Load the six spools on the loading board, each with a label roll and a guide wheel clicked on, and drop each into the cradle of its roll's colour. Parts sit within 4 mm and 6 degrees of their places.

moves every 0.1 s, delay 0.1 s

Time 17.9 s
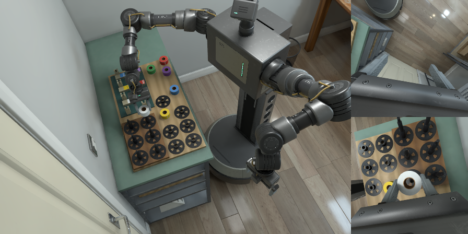C558 R420838472513590459405500469055e415755558 L550788349500600500561500421110e603700379

R501500499
hold
hold
hold
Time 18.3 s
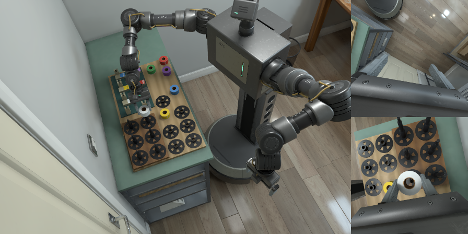C558 R420839471513591460405499469055e415755558 L551788348500600500561500421110e604700379

hold
hold
R499509501500500499500
R497520501501500499500
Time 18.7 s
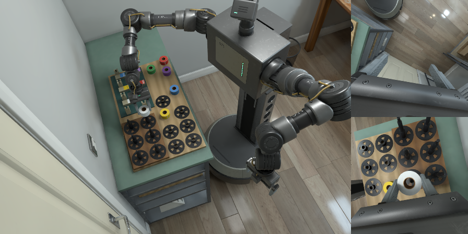C558 R420839471513590459405499469055e415755558 L550788348500600500561500421110e604700379

R498531501
R499536501
R500536501
R500531500
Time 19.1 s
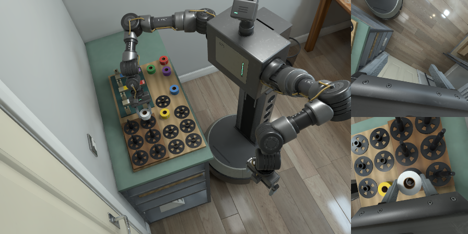C558 R419852472514591460405501468055e414764556 L550788348500600500561500421110e604700379

R500526500
R500521501
R500514500
R500506500500500500516
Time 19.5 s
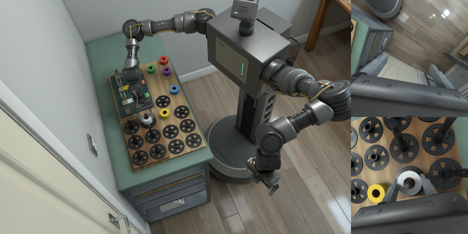C558 R419862472514591460405501469055e415770554 L550788348500600500561500421110e604700379

R500502500
hold
hold
hold
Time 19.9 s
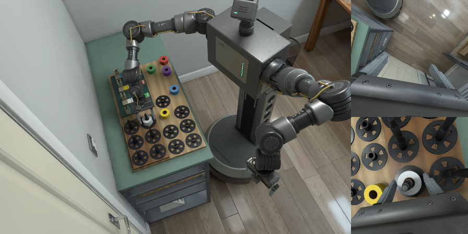C558 R419863472514591460405501468071e415770554 L550788348500600500561500421110e604700379

hold
R500490503
R499479505
R498468509497501499500e500480520
R500467513493500498500
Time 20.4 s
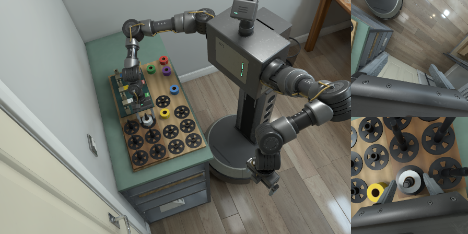C558 R419858473514591460405501469071e414766558 L550788348500600500561500421110e604700379

R509479524489500496500
R520496534485500495485
R526508541483500494500
R528509543482500494471
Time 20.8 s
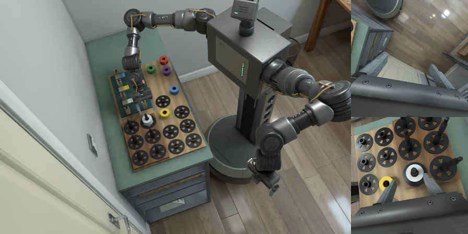C558 R422851481518584448405501469071e417766574 L551788348500600500561500421110e604700379

R528509543483500495500
R529509542483500495500
R527511539483500495500
R523512536484500494500
